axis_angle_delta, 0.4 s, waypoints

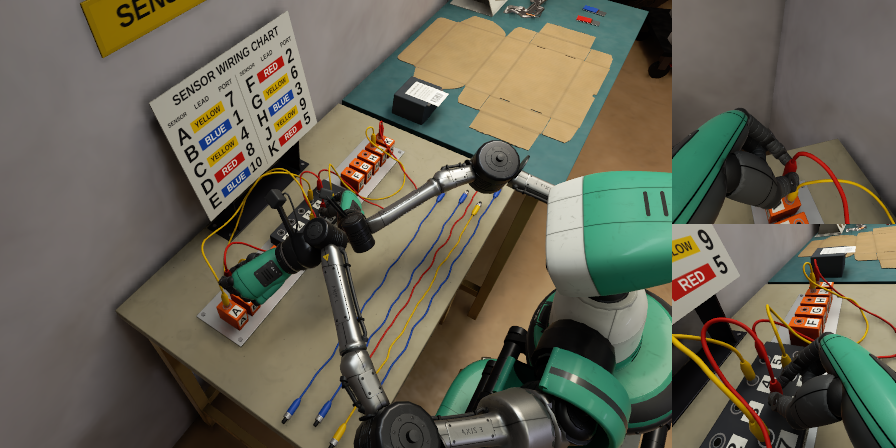R 693 -10 916, 71 0 -70, 4 -100 5, 0, tips 18 39 124, 17 60 125, 6 45 62, -10 43 56, -22 42 50. L 684 322 1048, 70 -4 -71, -6 -100 0, 2, tips 15 -35 124, 16 -59 125, 7 -45 63, -10 -43 55, -22 -42 50. Base. Camera 262 622 1805, 33 -53 -78, -84 -55 2

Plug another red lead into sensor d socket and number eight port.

right position: 0.2 0.0 -1.3; rotation: 0.12 0.98 0.15 0.8; gripper: 0.0; thumb: 0.0 2.6 -1.2; index: 0.4 -2.8 -1.4; middle: 0.0 0.0 0.0; ring: 0.0 0.0 0.0; little: 0.0 0.0 0.0
left position: 0.1 0.0 -0.1; gripper: 0.0; thumb: 0.2 -1.0 -0.3; index: 0.1 1.0 -0.3; middle: 0.0 0.0 0.0; ring: 0.0 0.0 0.0; little: 0.0 0.0 0.0
